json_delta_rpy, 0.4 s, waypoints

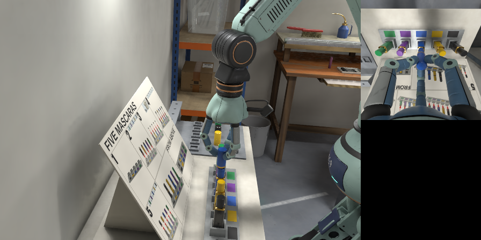R 410 218 147, 0 -1 -100, 48 88 0, 16, tips 0 -14 146, 15 8 146, -15 9 145. Base. Camera 430 977 559, 10 -91 -41, -99 -13 4

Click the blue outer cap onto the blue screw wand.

{"arm": {"position": {"x": 0.2, "y": 0.1, "z": -19.5}, "rotation": {"roll": 0.1, "pitch": -0.1, "yaw": 0.0}, "grip": 0.01, "thumb": {"thumb_x": 0.0, "thumb_y": 12.9, "thumb_z": -6.2}, "index": {"index_x": -16.4, "index_y": -9.3, "index_z": -9.3}, "middle": {"middle_x": 16.0, "middle_y": -9.4, "middle_z": -8.3}}, "base": {"forward": -0.1, "left": 0.0, "turn_left": 0.0}}
